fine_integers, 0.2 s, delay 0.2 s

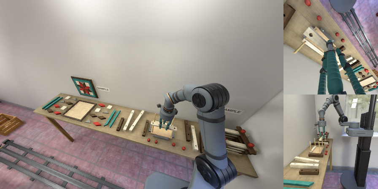R 471 138 195, 0 0 -100, -100 0 0, 40. Base. Camera 21 192 868, 74 21 -64, 27 -96 0
47125,13849,19482,22192,-22222,-29,4026,0,0,0

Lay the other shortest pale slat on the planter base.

49267,13555,17891,22221,-22197,-53,3100,-4,0,0
